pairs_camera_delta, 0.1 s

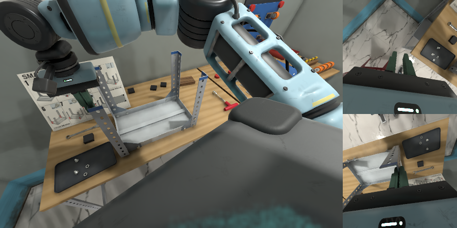R -244 -21 380, 0 67 74, -91 31 -28, 2. L -542 250 227, -26 45 85, 65 -58 50, 18. Base. Head -35 49. Camera 577, 0 -66 -75

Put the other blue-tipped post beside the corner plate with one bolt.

R: position x=+2 y=-4 z=+5 rotation rx=+1.0 ry=+0.3 rz=-0.3 grip=-2 | L: position x=+0 y=+0 z=+0 | base forward=+0 left=+0 turn_left=+0.0
